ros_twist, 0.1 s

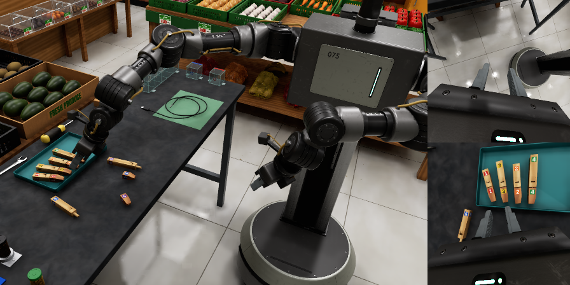R 610 -696 77, 20 -49 -85, -96 -28 -6, 28. L 516 -137 152, -25 -43 -86, -87 50 0, 40. Camera 1297 1 843, -76 -28 -59, -39 92 7

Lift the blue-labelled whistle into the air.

right_twist: {linear: {x: 0.195, y: 0.169, z: 0.015}, angular: {x: -0.32, y: -0.21, z: 0.67}}
right_gripper: {position: 0.028}
left_twist: {linear: {x: 0.000, y: 0.000, z: 0.000}, angular: {x: 0.00, y: 0.00, z: 0.00}}
left_gripper: {position: 0.040}
